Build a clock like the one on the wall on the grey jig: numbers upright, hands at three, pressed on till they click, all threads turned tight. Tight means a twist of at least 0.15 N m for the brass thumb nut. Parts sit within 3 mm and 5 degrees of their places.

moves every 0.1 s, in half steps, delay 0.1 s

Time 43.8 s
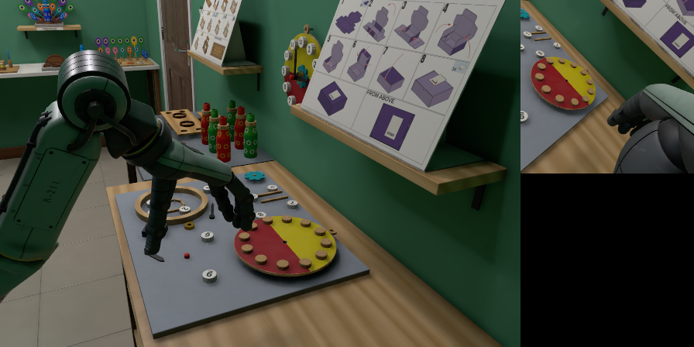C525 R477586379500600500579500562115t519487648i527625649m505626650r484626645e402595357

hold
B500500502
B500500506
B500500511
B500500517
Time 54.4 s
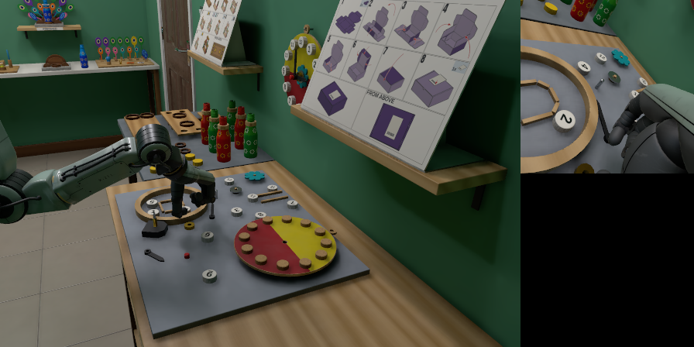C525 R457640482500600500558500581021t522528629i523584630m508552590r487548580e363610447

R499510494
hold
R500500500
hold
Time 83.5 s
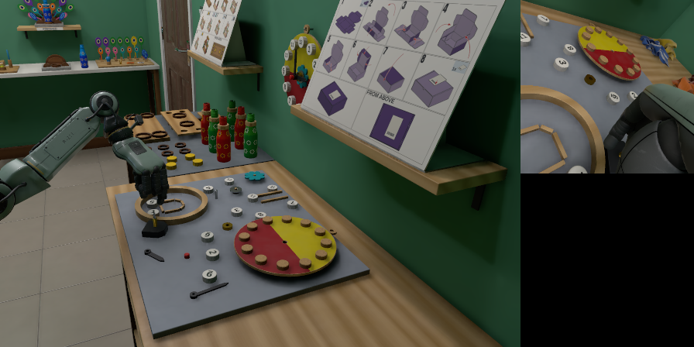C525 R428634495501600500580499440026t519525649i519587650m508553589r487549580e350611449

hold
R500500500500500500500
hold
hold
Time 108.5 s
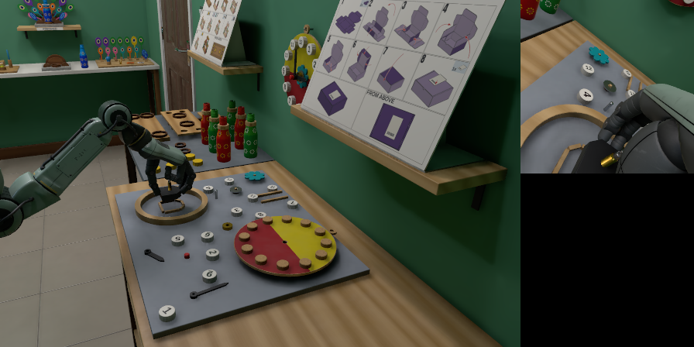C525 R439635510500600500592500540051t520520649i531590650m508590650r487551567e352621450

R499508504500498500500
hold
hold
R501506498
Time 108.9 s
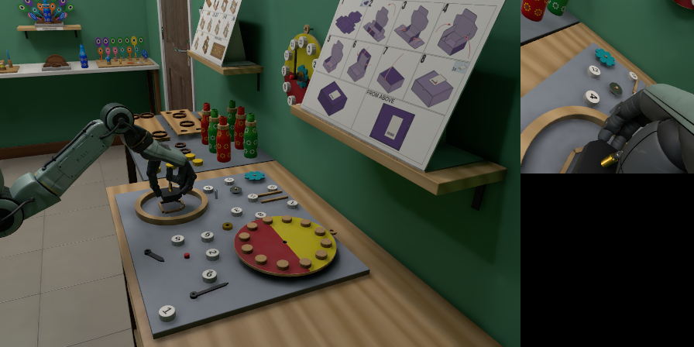C525 R438636511500600500591500540051t520520649i531590650m508590650r487551567e352621450

R501516498
R500526500
R500530500
R500526500
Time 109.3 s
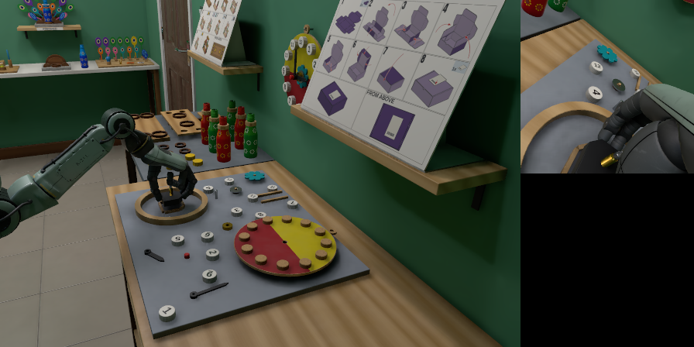C525 R439640510500600500592500540051t520520649i531590650m508590650r487551567e351621449

R500518500
hold
R500502500
hold
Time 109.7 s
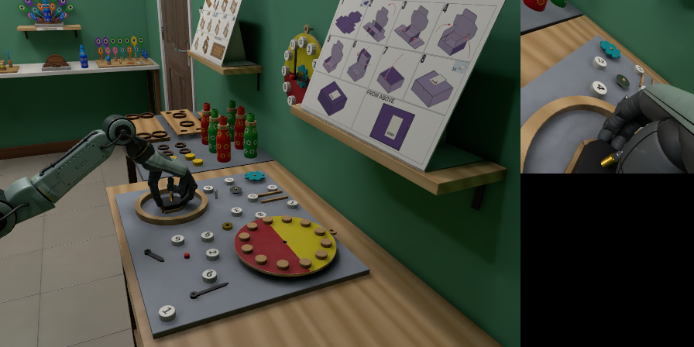C525 R439644510500600500592500540051t520520649i531590650m508590650r487551567e349621448

hold
Rt501512498i499494499m500494498
Rt500504500i500498500m500498500
Rt500499500i500501500m500501500
hold
Ri500501500m500501500
Rt500499500i500501500m500501500
Rt500497500i500503500m500503500
Rt500495500i500506500m500506500r500499503
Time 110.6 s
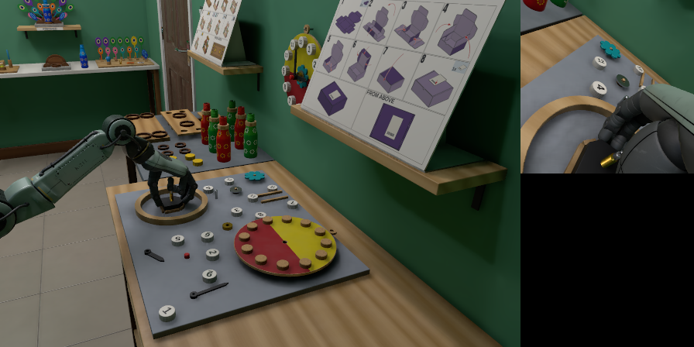C525 R439644510500600500592500540055t520518649i531592650m508592650r487551567e349621448

Rt500497500i500504500r500497507
Rt500499500m500503500r500498509
Rt500501500r500498508
Rm500499500r500500505
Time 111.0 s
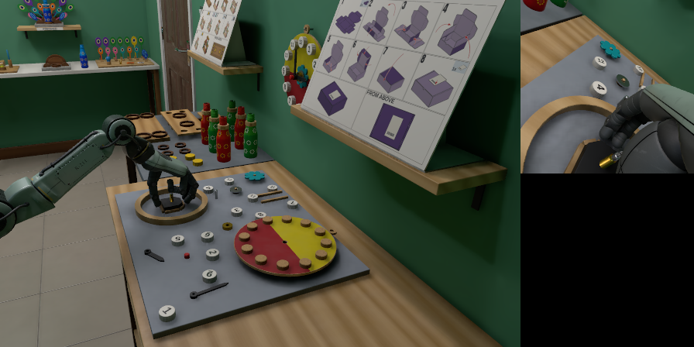C525 R439644510500600500592500540064t520514649i531597650m508597650r487549575e349621448

R500496500r500500503
R500488500
R500476500r500500501
R500460500
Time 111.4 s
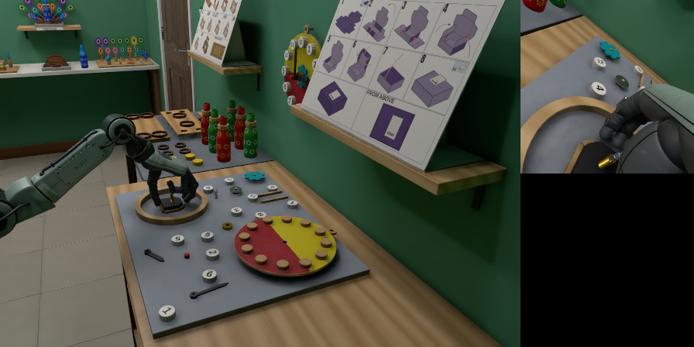C525 R439642510500600500592500540062t520515649i531597650m508597650r487549579e350621448

R500448500
R500442500
R500444500
R500456500
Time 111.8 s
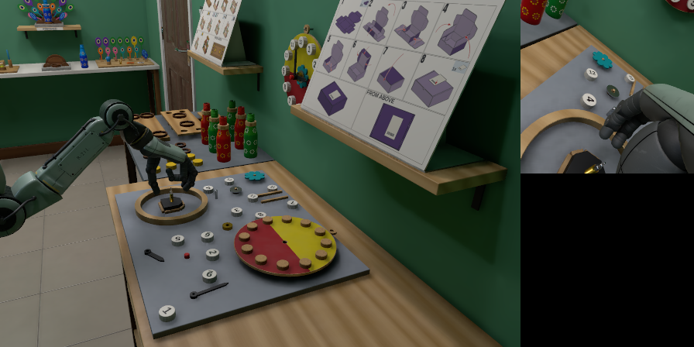C525 R439630510500600500592500540062t520515649i531597650m508597650r487549579e356620452

R500472500
R500486500
hold
R500500500
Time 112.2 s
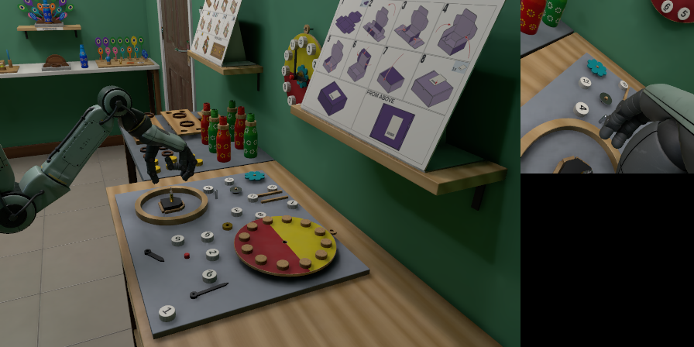C525 R439625510500600500592500540062t520515649i531597650m508597650r487549579e358620454

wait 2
Rt500497501i499504501m500495498
Rt499489501i495514501m499475486
Rt500479500i492522500m499460463
Rt500476498i491522498m500463452
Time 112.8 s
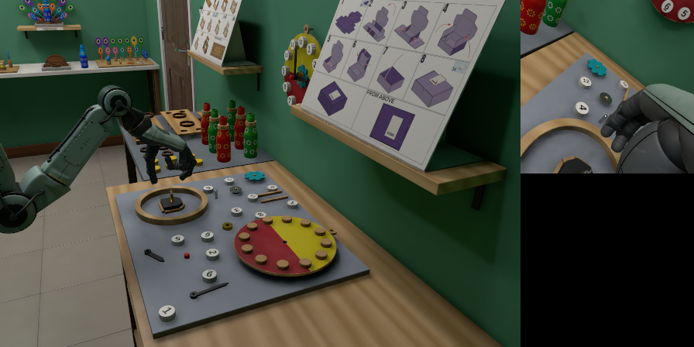C525 R439625510500600500592500540067t519505650i527610652m507572635r487549579e358620454

Ri493515497m501480460
Rt500491498m501494479
Rm500498491
Rm500500494
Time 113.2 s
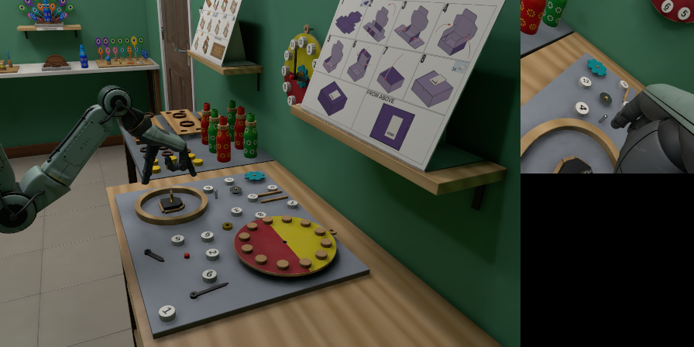C525 R439625510500600500592500540082t519487648i520625648m508552595r487549579e358620454

R501498498t500505501i500498500m500501495
R509496492501502498500t500509501i500495501
R518496483502504497500t500512501i500492501
R532498469504508495500t500511500i500493500
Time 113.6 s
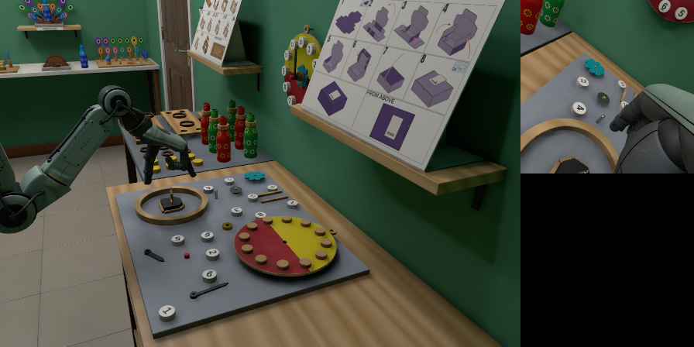C525 R441624509501600501592499539069t520496649i520615651m508553590r487549579e358620453

R544500456503514492500t500511500i500494499
R556504444503518490500t500511500
R562506439503518490500t500511500i500495499
R565508436501520488500t500512500i500493500
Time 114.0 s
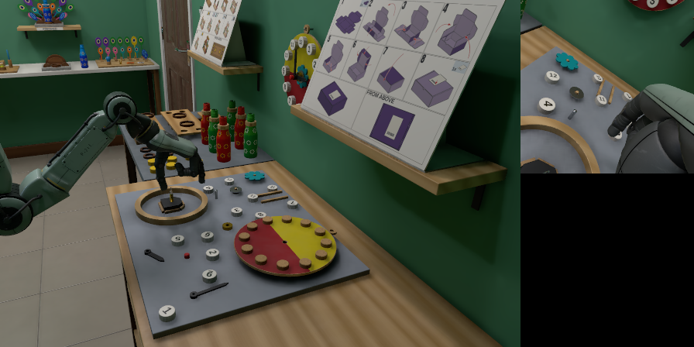C525 R452625497507600503596492528053t520509649i520609650m508553590r487549579e358620451

R566510435503520487500t500510500i500491500
R565510436503520487500t500509500i500490500
R566512437500520487500t500502500i500490500
R566512437500520487500t500501500i500489500
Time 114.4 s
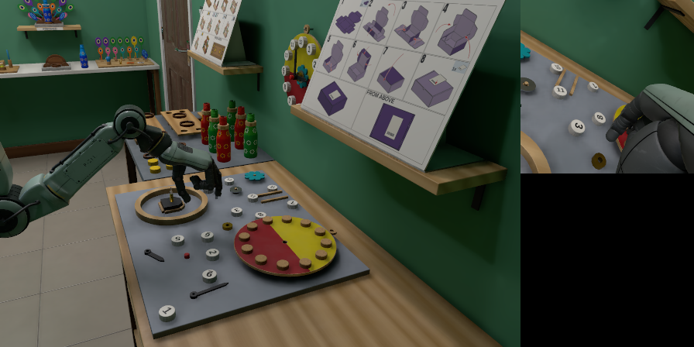C525 R467627483516599503598483513036t520520649i520597650m508553590r487549579e359620450

R566514437501520486500t500502500i500496500
R566516437499520484500i499496500
R563516438498520486500t500499500
R557516446499518489500t500503499i500493499m500500498r500500499
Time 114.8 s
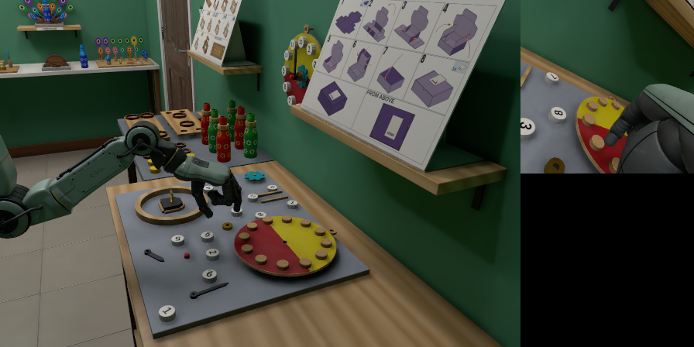C525 R480630471525597501597475500032t520521649i520591650m508553590r487549579e361620449

R550516455497516490500t500501500i500499500m500500499r500500501
R536514467499512492500t500503500i500496500r500500501
R522512479499508494500t500501500i500502500m500500501r500500501
R509508492
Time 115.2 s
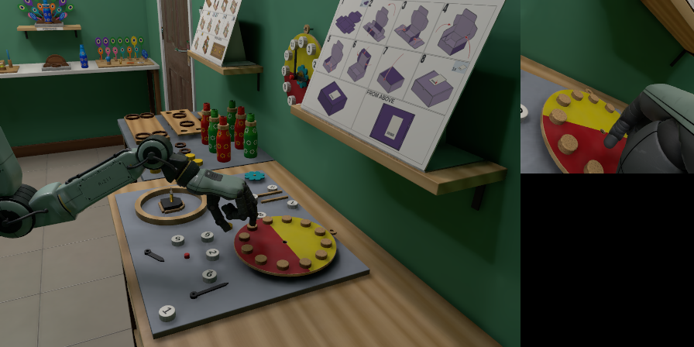C525 R490634461530595498595470490028t520523649i520588650m508552589r487549580e364619449

R503502500
hold
hold
R500508500
R500516500
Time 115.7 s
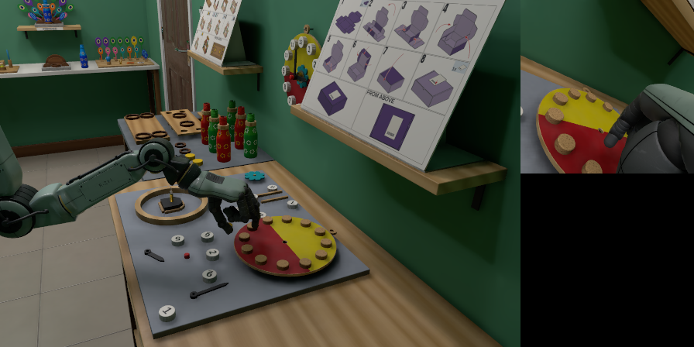C525 R491634461531595497595469490029t520523648i520590650m508552589r487549580e364619449

R500526500498500499500
R500530500
R500526500
R500518500
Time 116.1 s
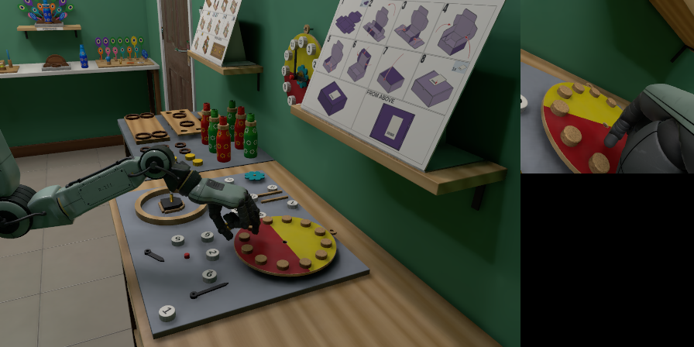C525 R491640461531595496595469490029t520523648i520590650m508552589r487549580e362620448

R500510500
hold
hold
Rt500501500i500499500
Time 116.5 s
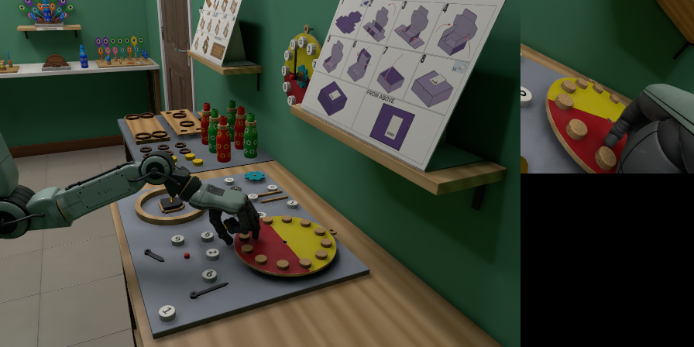C525 R491642461531595496594469490029t520523648i520589650m508552589r487549580e362620448

Rt500504500i500496500
hold
Rt500504500i500496500
Rt500503500i500496500
Rt500503500i500496500
Rt499498500i499499500
Rt500509498i501490498m500500499r500500498
Rt501520495i502480495m500500496r500500496
Rt502529492i504472491
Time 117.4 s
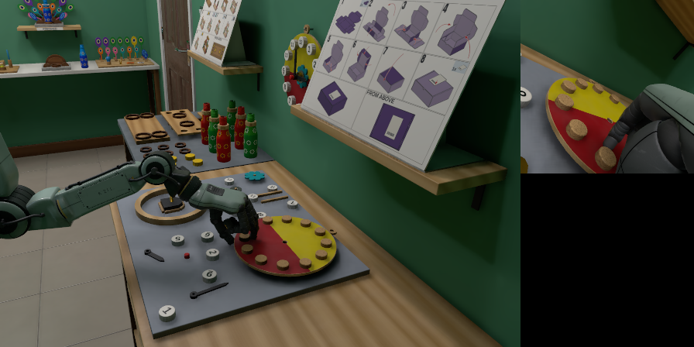C525 R491642461531595496594469490021t520528648i520584650m508552589r487549579e362620448

Rm500500496r500500496
Rt503528492i505472491m500500496r500500497
Rm500500496r500500497
Rt503528492m500500496r500500497
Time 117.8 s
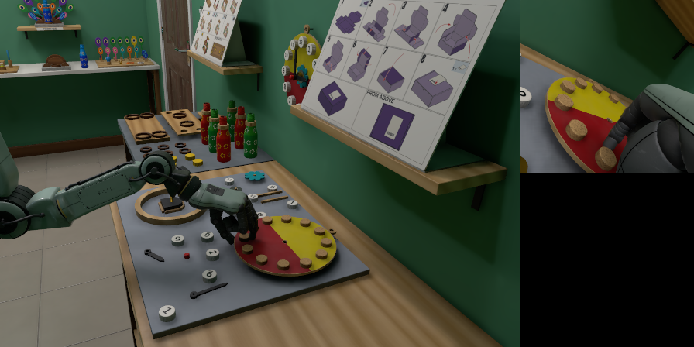C525 R491642461531595497594469490019t520530648i520583650m508552584r487549575e362620448

Rm500500496r500501497
hold
R500496500m500500497r500501497
R500492500
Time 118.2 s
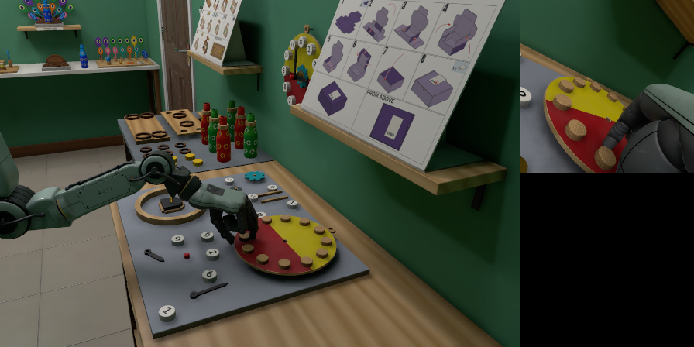C525 R491642461531595497594469490019t520530648i521583650m508553579r487549571e362620448

R500486500m500501498r500501497
R500482500
R500486500
Rm500501499r500501499
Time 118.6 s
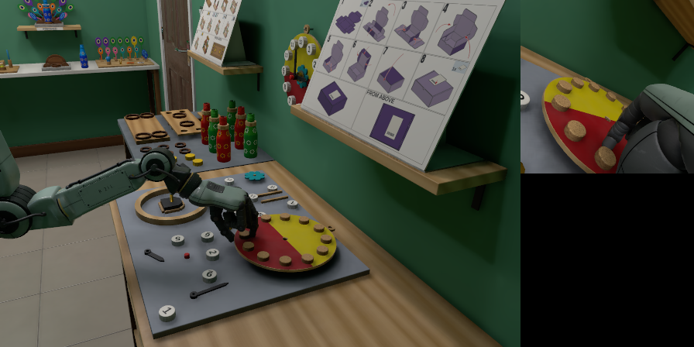C525 R491639461531595496595469490019t519530648i521583650m508553577r487551568e363620449

hold
hold
R488492506
R475486516
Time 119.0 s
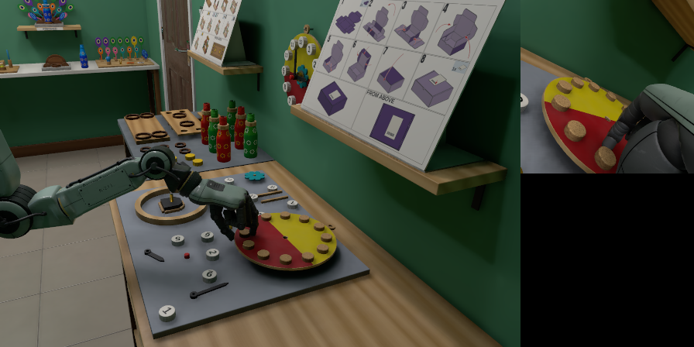C525 R490639461530595497595469490020t519530648i521583650m508554576r487551567e362620449

R459480527500500497500t504527492
R445478536
R435478541501502498500
R433478544
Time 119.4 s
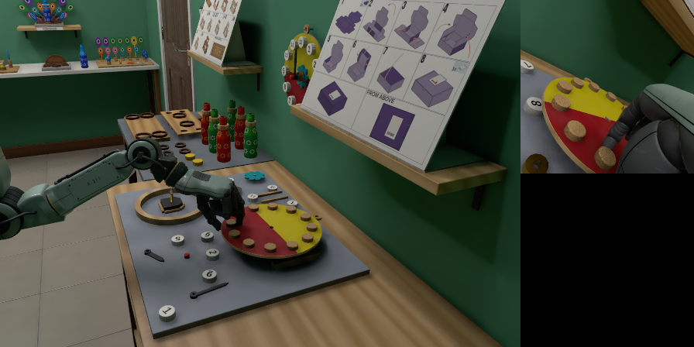C525 R479634469531595496594469489020t519530648i521583650m508554576r487551567e354621448

R433480544t505527492i503473491
R433480544501500498500
R433480544
R430480544500502500500
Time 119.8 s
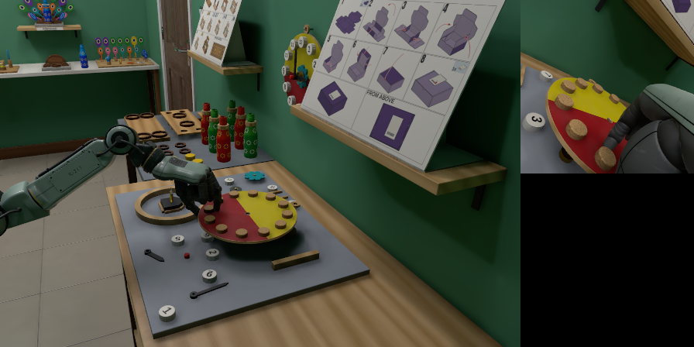C525 R466631477532595497594468488020t521530648i520583650m508554576r487551567e348621446

R430482544
R432482546
R432482546503500500500
R432482546
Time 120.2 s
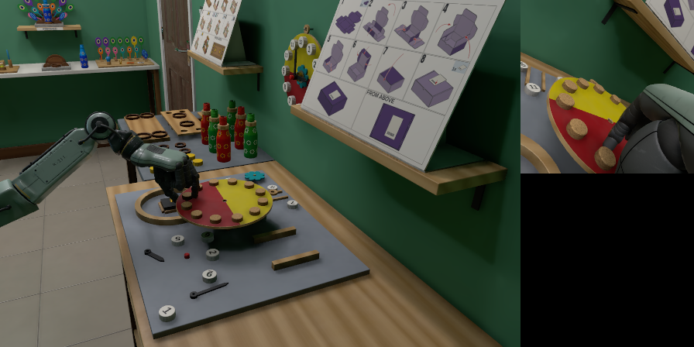C525 R451627487532595496594468487020t521530648i520583650m508554576r487551567e342621443

R430488544500502500500
R432492546t502527492
R432498546
R430500547
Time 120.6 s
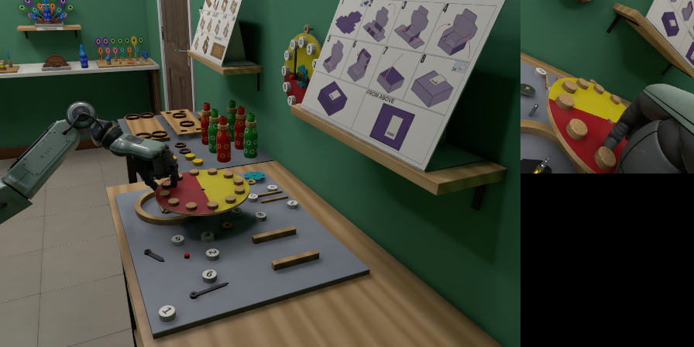C525 R434624498532595497593467486020t521530648i520583650m508554576r487551567e342620438

R429502546502502501500
R429504546
R433508544
R440512542500500500500
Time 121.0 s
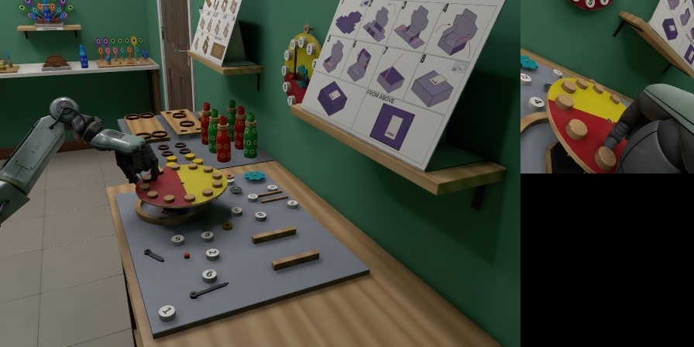C525 R418625508532595497593468485020t521530648i520583650m508554576r487551567e344621438

R454512533
R471510521
R485506509
R496502502
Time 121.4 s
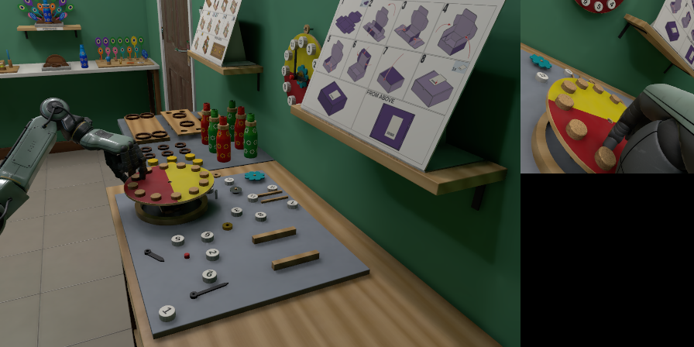C525 R411627513532595497593468485020t521530648i520583650m508554576r487551567e346621440

hold
hold
R499506502497494500500t501527492
R499514502494490501500
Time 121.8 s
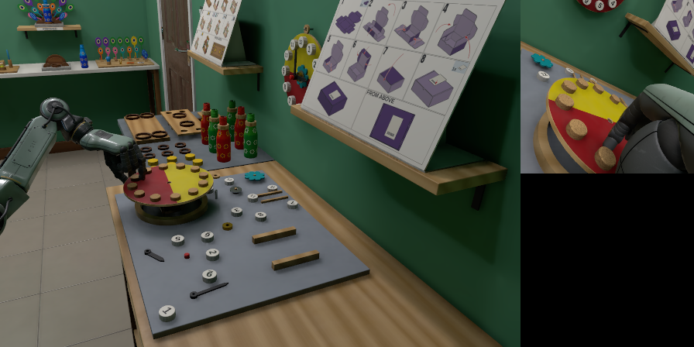C525 R411628513531595497594468487020t521530648i520583650m508554576r487551567e346621439

R500520500
R501522498498496499500
R500524500
R500522500
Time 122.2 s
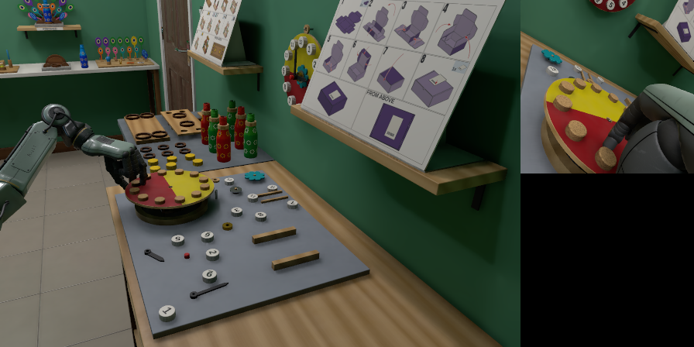C525 R411633513531595496595469491020t519530648i520583650m508554576r487551567e345620437

R500520500
R500516500
hold
hold
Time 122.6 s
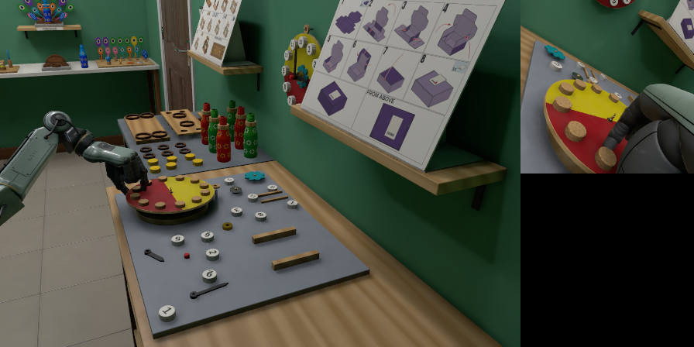C525 R411637513531595496595469491020t519530648i520583650m508554576r487551567e345620435

hold
R500510500
R500520500
R500522500
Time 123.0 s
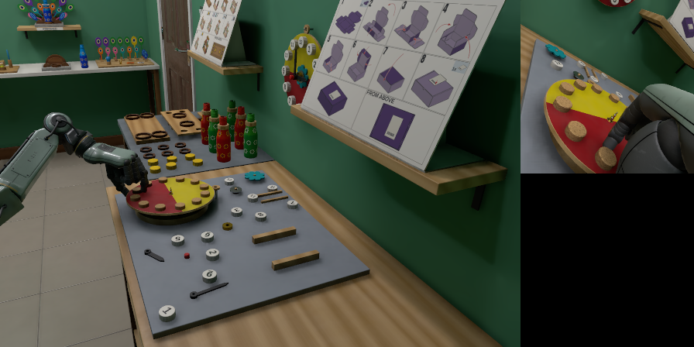C525 R411638513531595496595469491020t519530648i520583650m508554576r487551567e344620435

R500518500
R498512499
hold
hold
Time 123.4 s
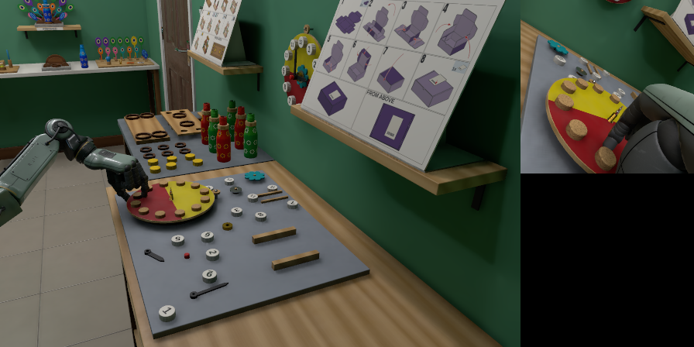C525 R411642513531595496594468491020t520530648i520583650m508554576r487551567e344620433

R500498500
R500500500500500500500t502520495i503480495
Rt501507499i501493499
R500498500t500499500i500501500
hold
Rt500499500i500501500
hold
